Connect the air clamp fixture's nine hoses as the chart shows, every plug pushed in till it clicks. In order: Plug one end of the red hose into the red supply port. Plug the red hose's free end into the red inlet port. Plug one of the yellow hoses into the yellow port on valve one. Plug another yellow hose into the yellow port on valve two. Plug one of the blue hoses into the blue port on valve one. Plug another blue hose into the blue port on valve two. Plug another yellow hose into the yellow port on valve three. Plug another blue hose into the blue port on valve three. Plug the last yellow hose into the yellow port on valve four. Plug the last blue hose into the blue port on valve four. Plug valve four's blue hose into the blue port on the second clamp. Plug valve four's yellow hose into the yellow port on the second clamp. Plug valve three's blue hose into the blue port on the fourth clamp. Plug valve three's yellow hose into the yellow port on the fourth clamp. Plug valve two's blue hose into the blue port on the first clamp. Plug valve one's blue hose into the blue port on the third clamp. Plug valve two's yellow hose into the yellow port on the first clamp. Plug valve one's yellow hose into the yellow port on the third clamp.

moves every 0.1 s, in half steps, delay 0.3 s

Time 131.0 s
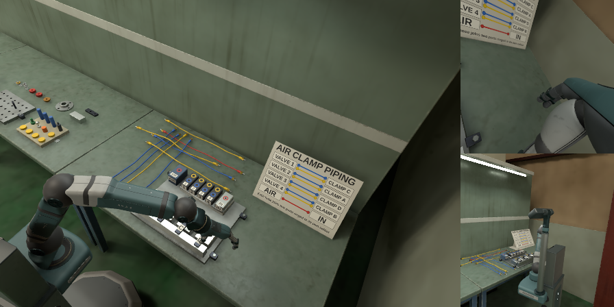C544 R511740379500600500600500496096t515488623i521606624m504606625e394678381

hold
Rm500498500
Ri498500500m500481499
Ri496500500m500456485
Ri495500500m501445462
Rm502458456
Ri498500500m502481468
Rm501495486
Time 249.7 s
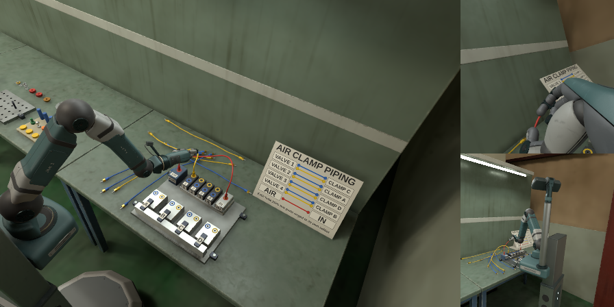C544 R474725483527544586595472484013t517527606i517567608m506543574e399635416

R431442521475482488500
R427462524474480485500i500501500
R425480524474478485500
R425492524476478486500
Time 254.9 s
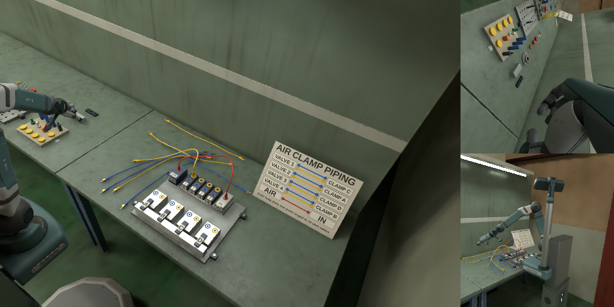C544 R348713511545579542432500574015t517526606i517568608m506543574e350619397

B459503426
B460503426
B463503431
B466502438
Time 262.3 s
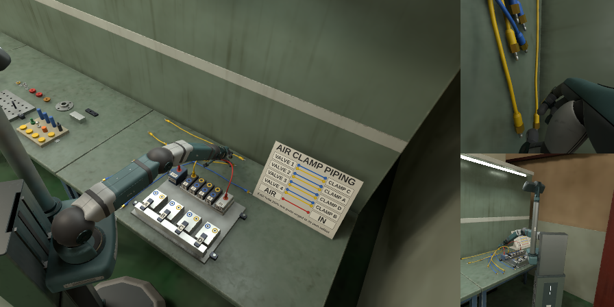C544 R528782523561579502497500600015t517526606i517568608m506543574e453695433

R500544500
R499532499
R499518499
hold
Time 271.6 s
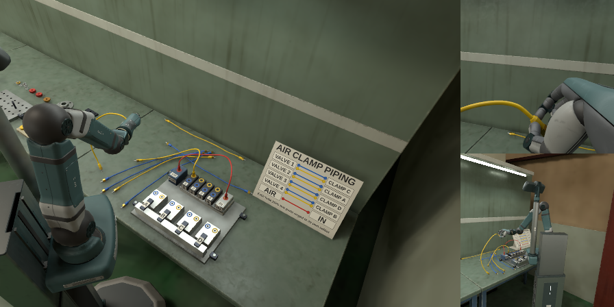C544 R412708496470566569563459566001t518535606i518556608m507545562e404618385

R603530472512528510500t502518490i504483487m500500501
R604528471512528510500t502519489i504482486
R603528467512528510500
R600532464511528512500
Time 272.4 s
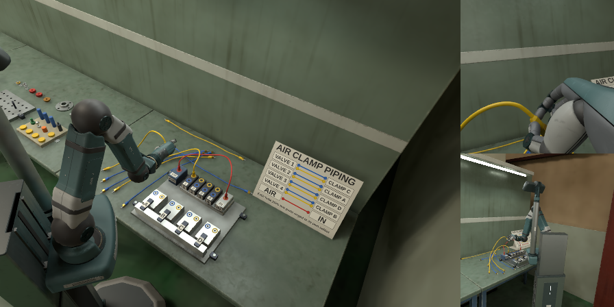C544 R452725484490551586588463532000t519536606i519557607m506545563e421627404

R592556496500522527500
R578556498499518523500
R548536499498510513500
R521512496
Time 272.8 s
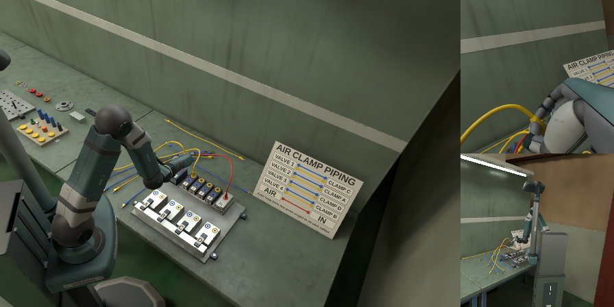C544 R473735481498547588597479514000t519536606i519557607m506545563e432635409

R507498496500502500500t502517491i504482487
Rt501513494i503486490m500500499
Rt501509496i502489493m500501498
R508510500501502501500t501507497i502491494m500500499
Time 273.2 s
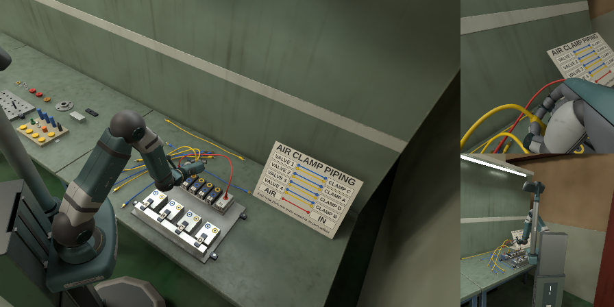C544 R483743482500547588599489506000t519536606i519557607m506545563e439640412

R524536502501506507500
R532560503500508508500
R527570502501506507500t501509496i502490493m500500501
R516568499501504504500t501511495i502488492
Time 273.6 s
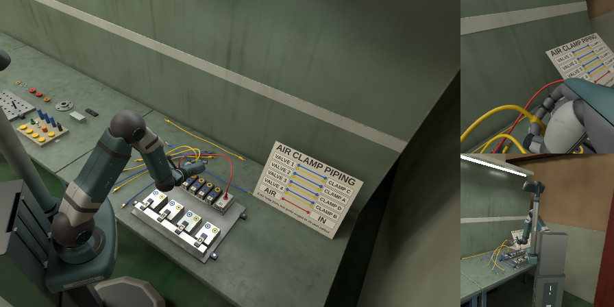C544 R484743481501547588599489505001t518535606i519556608m507546561e440641412

R507556499t501509496i501490493
R504538499
R501518499i501491494
R500504497t502508497
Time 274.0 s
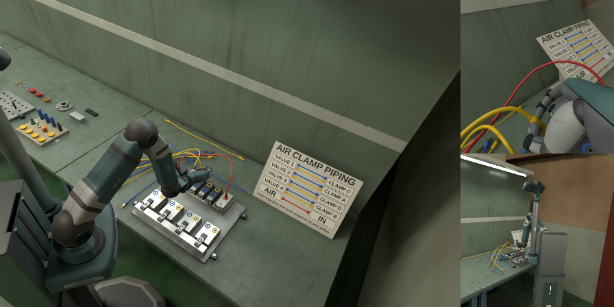C544 R490758482502546589600495501001t518535606i521556607m507545562e447652418

hold
hold
hold
hold
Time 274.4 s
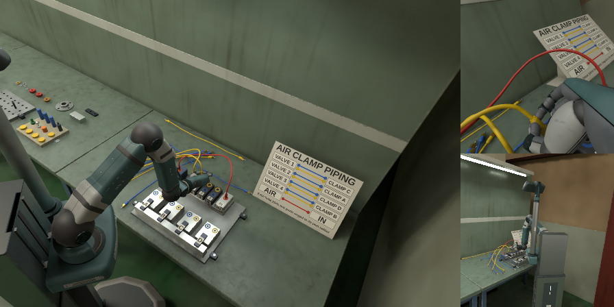C544 R490763482502546589600495501001t518535606i519557607m507545563e449656420

hold
hold
hold
hold
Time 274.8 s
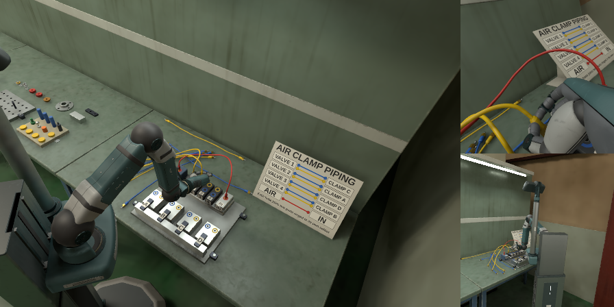C544 R490763482502546589600495501001t518534606i519556607m507545563e449656420

R501504501506502500500
R500508503514502500500
R501512504521504499500
R501514504525504501500
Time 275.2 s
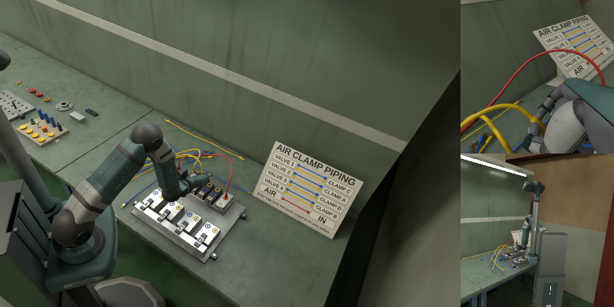C544 R490763482502546589600495500002t518534606i519556607m507545563e449656420

R500514503523504501500t501509496i502490494
R500510503518502499500t501508496i502491494
R500510503513502499500
R500510500506500500500
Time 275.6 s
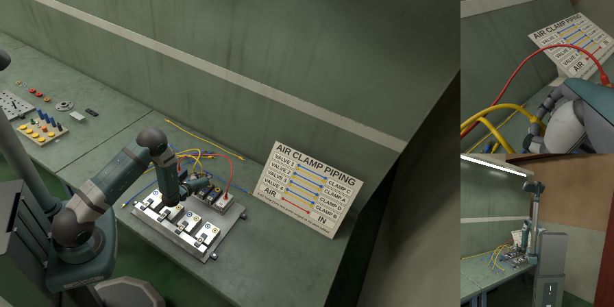C544 R490765483504531595600495497001t518534606i519556607m507545563e451664424

R499510499
R500508500
hold
Rt500509496i502490494
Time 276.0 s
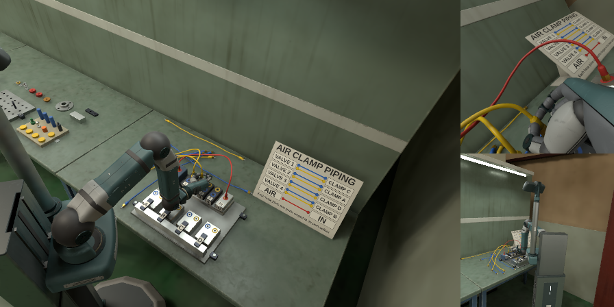C544 R490767483505524597600495496002t518534606i519556607m507545563e453670426

Rt500512495i502488493
Rt501514493i503487491
Rt501515493i502486490
Rt501513494i501488492
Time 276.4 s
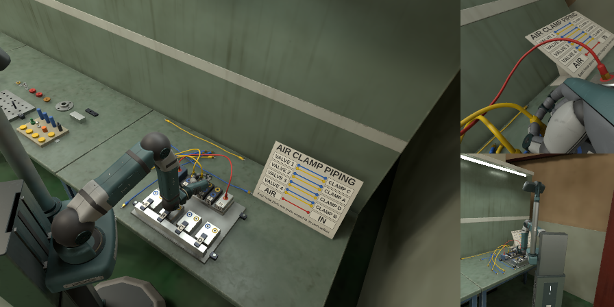C544 R490767484505524597600495496001t519534606i519556607m507545563e453671426

Rt500510495i501489493
R500504497496500501500t500508497i502491495
R499504496490500501500t500506497i501493495
R500504494487500501500t499506498i497494496
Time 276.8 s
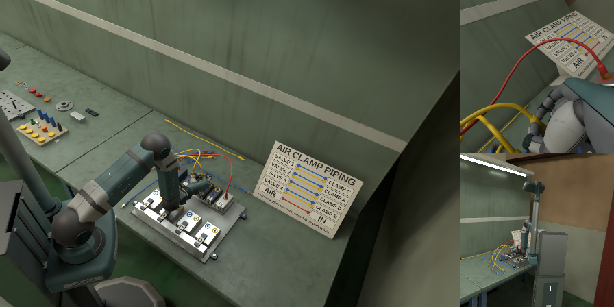C544 R490767484505524597600495496001t519535606i519556607m507545563e453671426

R500506492486500500500t499505498i499495496
R499506493487498501500t499504499i500495497
R499506496490498501500
R499506496493500501500i501495497
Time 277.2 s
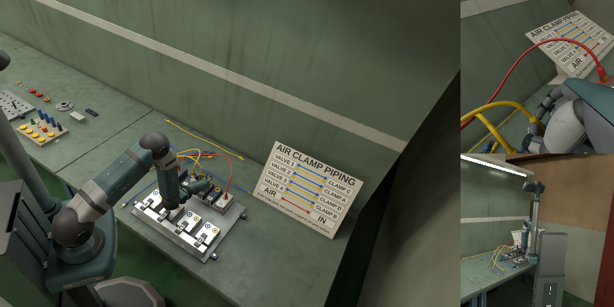C544 R490768483504531595600495497002t519534606i519557607m507545563e453669425

Rt499504498
hold
hold
Rt499503499
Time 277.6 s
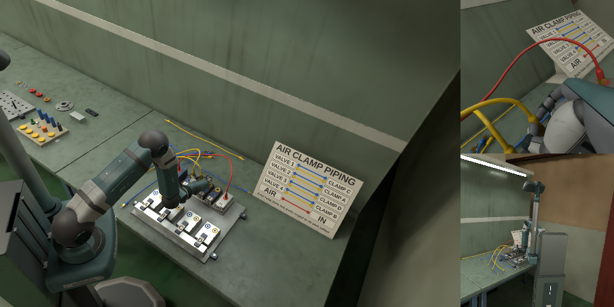C544 R490769482504537593600496498003t519534607i519557607m507545563e452666424

R500504500501500499500t499507497i501493496m500499501
R501508499504500496500t500514493i502487492m500499502
R502514496504500493500t501520488i504482487
R500518497502500490500m500501500
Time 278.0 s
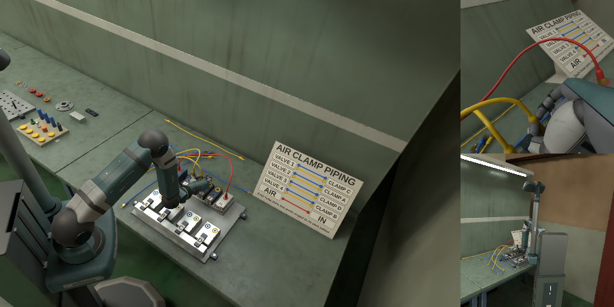C544 R490769482504537593600496498003t519533607i519557607m507545563e452666424

R501516499500498489500t500521488i503481487m500500499
R500518497499498487500m500500499
R499522499499498490500
R499524499499500493500
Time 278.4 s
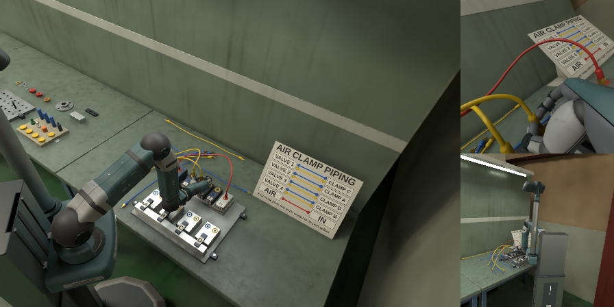C544 R490770482506534594599489498001t521534606i519556607m506545564e454670425

R500522497499500496500
R499522499499500499500
hold
hold
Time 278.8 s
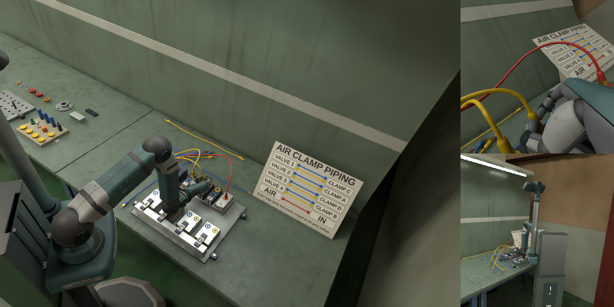C544 R490771481508533594598481499000t523536606i519557607m507545563e455674426

hold
R501508499t498513492i503487492
R501502499t499503499i500496499
R500502500t500498500i500501500
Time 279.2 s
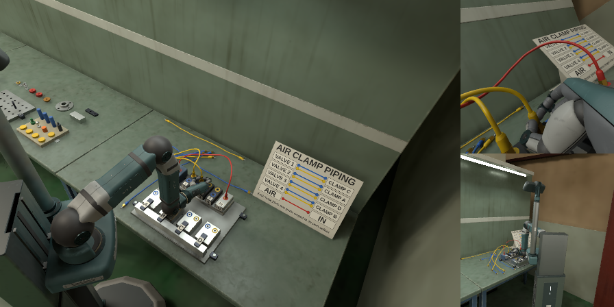C544 R490772481508533594598480499000t523536606i519557607m507545563e455675427

Rt500496500i500504500
R501502501t500494501i500508500m500500501
Rt496492500i499510500m500499505
Rt495494500i499506500m500498507
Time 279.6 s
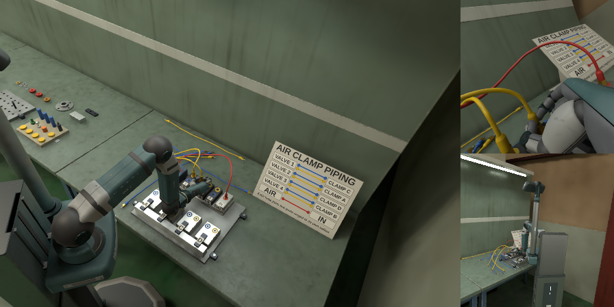C544 R490772481508533594598481499002t523534607i518558608m507545563e455675426

Rt495498499m500499507
Rm500500506
R500502497
hold
